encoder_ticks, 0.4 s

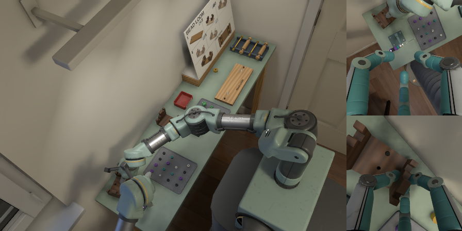R joints 74 -7 -91 56 -145 77 -59, 635 119 33, 41 12 -91, 29 -96 0, 6, tips 0 -16 146, 5 7 142, -7 6 143. L joints 78 49 -47 131 -136 128 -55, 428 190 289, 32 -25 -91, 2 -96 27, 41, tips 0 29 147, 24 -14 146, -25 -14 146. Torso joints 390. Base. Camera 40 402 1309, 37 -42 -83, -85 -52 -11
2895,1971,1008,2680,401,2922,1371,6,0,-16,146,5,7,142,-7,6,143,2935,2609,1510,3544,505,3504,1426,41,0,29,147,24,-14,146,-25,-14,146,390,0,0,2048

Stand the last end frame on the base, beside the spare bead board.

2928,1984,1007,2723,404,2964,1392,0,1,5,134,-10,-5,130,10,-5,130,2935,2609,1510,3545,505,3504,1427,42,0,29,147,25,-15,146,-25,-15,146,390,0,0,2048
